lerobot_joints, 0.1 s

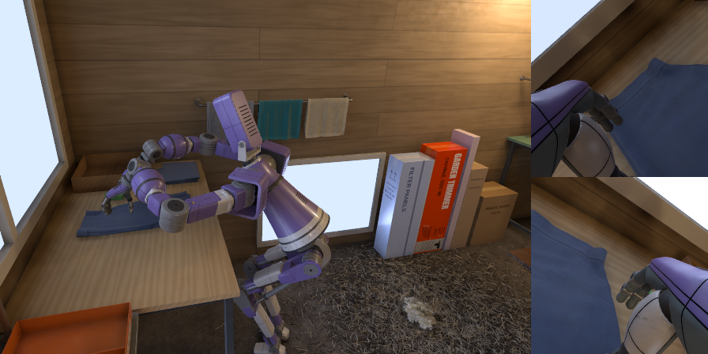R joints 139 -5 -90 58 74 -70 48, 643 158 98, 0 0 -100, 94 33 0, 70, tips 15 4 124, 21 89 125, 4 89 125, -12 90 121. L joints 131 66 -76 105 65 -85 55, 582 333 97, 0 0 -100, -95 -32 0, 70, tips 15 -4 125, 21 -90 126, 4 -89 126, -12 -89 122. Torso joints 253. Base. Camera -347 1422 837, 25 -88 -40, -96 -28 2
{"right_j1.pos": 139.4, "right_j2.pos": -5.1, "right_j3.pos": -89.6, "right_j4.pos": 58.2, "right_j5.pos": 74.2, "right_j6.pos": -70.0, "right_j7.pos": 48.3, "right_grip.pos": 73, "right_thumb_x.pos": 14.9, "right_thumb_y.pos": 4.3, "right_thumb_z.pos": 124.5, "right_index_x.pos": 21.0, "right_index_y.pos": 89.1, "right_index_z.pos": 125.3, "right_middle_x.pos": 4.0, "right_middle_y.pos": 89.0, "right_middle_z.pos": 125.2, "right_ring_x.pos": -12.3, "right_ring_y.pos": 89.6, "right_ring_z.pos": 121.3, "left_j1.pos": 131.0, "left_j2.pos": 66.2, "left_j3.pos": -76.5, "left_j4.pos": 104.8, "left_j5.pos": 65.1, "left_j6.pos": -85.5, "left_j7.pos": 55.4, "left_grip.pos": 73, "left_thumb_x.pos": 15.1, "left_thumb_y.pos": -4.4, "left_thumb_z.pos": 124.6, "left_index_x.pos": 21.2, "left_index_y.pos": -89.5, "left_index_z.pos": 125.7, "left_middle_x.pos": 4.2, "left_middle_y.pos": -89.4, "left_middle_z.pos": 125.7, "left_ring_x.pos": -12.4, "left_ring_y.pos": -89.4, "left_ring_z.pos": 121.6, "t1.pos": 252.7, "forward.pos": 0.0, "left.pos": 0.0, "turn_left.pos": 0.0}

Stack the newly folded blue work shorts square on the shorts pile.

{"right_j1.pos": 139.4, "right_j2.pos": -5.1, "right_j3.pos": -89.6, "right_j4.pos": 58.2, "right_j5.pos": 74.2, "right_j6.pos": -69.9, "right_j7.pos": 48.3, "right_grip.pos": 73, "right_thumb_x.pos": 15.0, "right_thumb_y.pos": 4.0, "right_thumb_z.pos": 124.5, "right_index_x.pos": 21.0, "right_index_y.pos": 89.9, "right_index_z.pos": 125.3, "right_middle_x.pos": 4.0, "right_middle_y.pos": 88.4, "right_middle_z.pos": 125.2, "right_ring_x.pos": -12.3, "right_ring_y.pos": 89.8, "right_ring_z.pos": 121.3, "left_j1.pos": 131.0, "left_j2.pos": 66.0, "left_j3.pos": -76.5, "left_j4.pos": 104.7, "left_j5.pos": 65.1, "left_j6.pos": -85.5, "left_j7.pos": 55.4, "left_grip.pos": 73, "left_thumb_x.pos": 15.4, "left_thumb_y.pos": -4.2, "left_thumb_z.pos": 124.6, "left_index_x.pos": 21.2, "left_index_y.pos": -89.9, "left_index_z.pos": 125.7, "left_middle_x.pos": 4.2, "left_middle_y.pos": -89.4, "left_middle_z.pos": 125.8, "left_ring_x.pos": -12.4, "left_ring_y.pos": -89.6, "left_ring_z.pos": 121.6, "t1.pos": 252.7, "forward.pos": -4.8, "left.pos": -33.5, "turn_left.pos": 2.2}
